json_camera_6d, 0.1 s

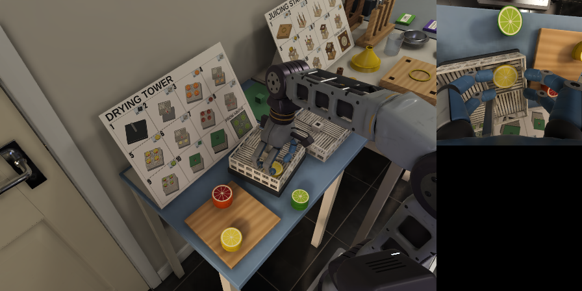R 148 52 839, -2 78 63, -67 45 -58, 47, tips 19 -32 130, 18 31 130, -18 31 130, -18 -31 131. Camera 1538, -9 -68 -73
{"arm": {"position": [0.148, 0.052, 0.839], "rotation": [0.738, 0.433, -0.518, -0.675, 0.452, -0.583], "gripper": 0.047, "thumb": [0.019, -0.032, 0.130], "index": [0.018, 0.031, 0.130], "middle": [-0.018, 0.031, 0.130], "ring": [-0.018, -0.031, 0.131]}}

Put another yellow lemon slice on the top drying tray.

{"arm": {"position": [0.126, 0.069, 0.812], "rotation": [0.750, 0.427, -0.505, -0.661, 0.482, -0.575], "gripper": 0.046, "thumb": [0.019, -0.031, 0.130], "index": [0.018, 0.030, 0.130], "middle": [-0.018, 0.030, 0.130], "ring": [-0.018, -0.030, 0.131]}}
